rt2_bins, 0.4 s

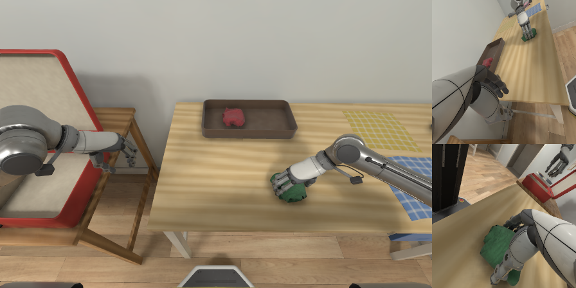R 436 -283 845, 0 0 -100, -15 99 0, 104, tips 9 -10 133, 25 112 135, 7 113 135, -12 113 132. L 432 286 1003, 0 0 -100, -56 83 0, 36, tips 14 -24 135, 25 -77 136, 6 -77 135, -12 -77 131. Base. Head 0 50. Camera 131 0 1468, 64 0 -77, 0 -100 0

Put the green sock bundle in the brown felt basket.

0 128 128 123 128 128 128 0 128 129 128 128 126 128 128 128 128 128 127 128 128 128 128 128 128 128 166 128 128 128 128 128 128 128 128 128 128 128 128 128 128 128 128 128
